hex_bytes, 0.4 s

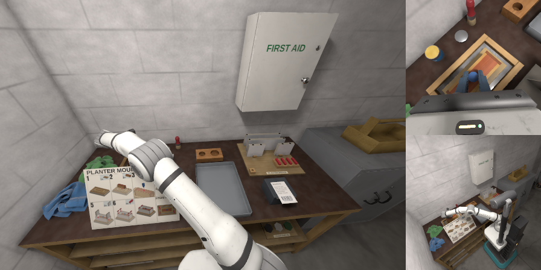R -364 560 580, 32 84 44, 81 0 -59, 21. Base. Head -5 36. Camera 704, 0 59 81, 100 0 0

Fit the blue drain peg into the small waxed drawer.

7978028A581680F7FEFFE800800800800800
